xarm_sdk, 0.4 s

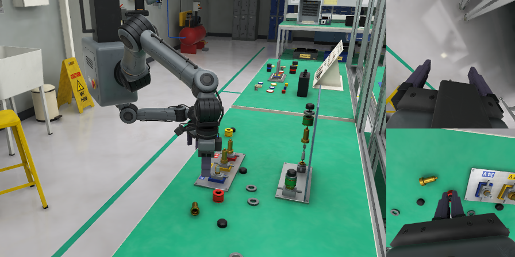R 87 -764 903, -1 0 -100, 51 86 -1, 10. L 462 41 564, 0 0 -100, 0 -100 0, 94. Base. Camera -407 -1630 1468, 42 82 -39, 89 -46 0
right.set_servo_cartesian([87.4, -763.9, 902.7, -179.6, -0.2, 149.4])
right.set_gripper_position(94)
left.set_servo_cartesian([461.7, 40.9, 564.4, -180.0, 0.0, 0.0])
left.set_gripper_position(850)
base.move(0.0, 0.0, 0.0)

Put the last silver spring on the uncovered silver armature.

right.set_servo_cartesian([158.1, -704.9, 900.7, -179.9, -0.2, 164.0])
right.set_gripper_position(0)
left.set_servo_cartesian([461.5, 41.0, 564.4, -180.0, 0.0, 0.0])
